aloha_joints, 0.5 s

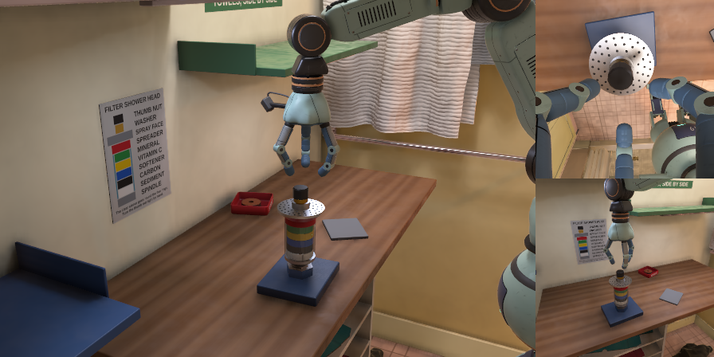R joints -32 15 85 -5 72 158, 421 256 262, 0 1 -100, -57 -82 -1, 55, tips 0 -35 146, 31 17 147, -31 17 147. Torso joints 229. Base. Camera 8 1182 599, 45 -83 -34, -88 -47 -1
[-0.561, 0.254, 1.478, -0.090, 1.262, 2.754, 0.38, 0.000, -0.035, 0.146, 0.031, 0.017, 0.147, -0.031, 0.017, 0.147, 0.229, 0.000, 0.000, 0.000]

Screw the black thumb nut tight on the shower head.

[-0.577, 0.046, 1.687, -0.092, 1.267, 2.770, 0.39, 0.000, -0.035, 0.146, 0.030, 0.017, 0.146, -0.031, 0.017, 0.146, 0.229, 0.000, 0.000, 0.000]
